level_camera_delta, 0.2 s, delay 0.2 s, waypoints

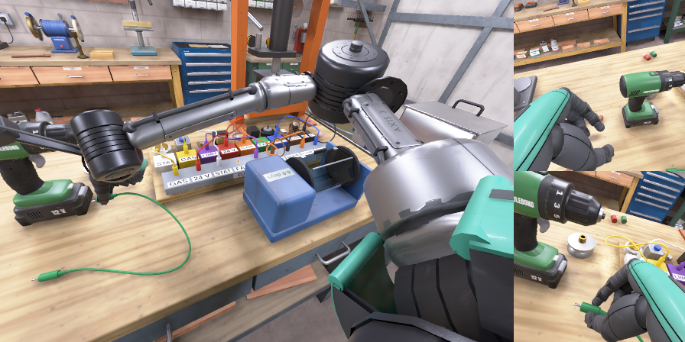R -272 304 288, -37 93 -5, -24 -4 97, 2, tips 18 33 124, 16 57 126, 7 44 67, -10 42 59, -22 40 54. L -510 125 117, 40 88 26, 55 -1 -84, 10, tips 15 -28 125, 15 -65 126, 7 -43 74, -10 -40 66, -22 -39 59. Base. Head -39 33. Camera 411, 5 61 79, 100 -8 0

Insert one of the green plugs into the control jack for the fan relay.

R543470541510490468498t501507498i501494498m500500499r500500500l500500500 L500500500500500500499t500500500i500500500m500500500r500500499l500500500 B500500500
